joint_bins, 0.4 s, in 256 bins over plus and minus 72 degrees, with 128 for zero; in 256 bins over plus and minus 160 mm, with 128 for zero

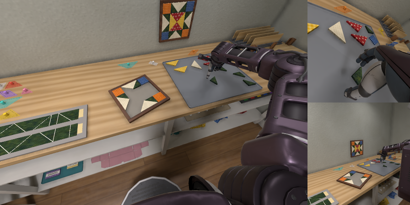R joints 100 61 -120 67 68 -53 68, 569 -497 75, 0 0 -100, 67 -74 -1, 60, tips 12 3 104, 20 75 105, 6 76 105, -8 34 55, -18 33 50. Torso joints 621. Base. Head -17 52. Camera 123 -25 516, 59 -18 -78, -29 -96 0

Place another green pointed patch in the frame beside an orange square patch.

111 119 135 93 144 141 108 188 128 128 128 128 128 128 128 128 128 128 128 128 128 128 128 128 128 128 128 128 128
